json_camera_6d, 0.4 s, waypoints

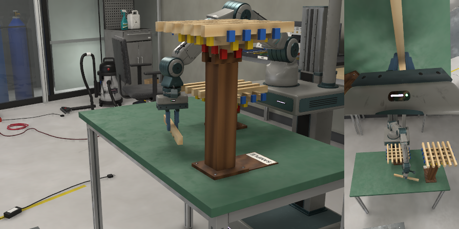R 1 47 1559, 2 97 25, -98 6 -17, 17. Base. Camera 1293, -1 -97 -26
{"arm": {"position": [0.001, 0.047, 1.559], "rotation": [0.181, 0.245, -0.952, -0.983, 0.060, -0.172], "gripper": 0.017}, "base": [0.000, 0.000, 0.000]}

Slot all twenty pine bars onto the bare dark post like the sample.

{"arm": {"position": [-0.001, -0.042, 1.523], "rotation": [-0.087, 0.252, -0.964, -0.996, -0.009, 0.087], "gripper": 0.000}, "base": [0.000, 0.000, 0.000]}
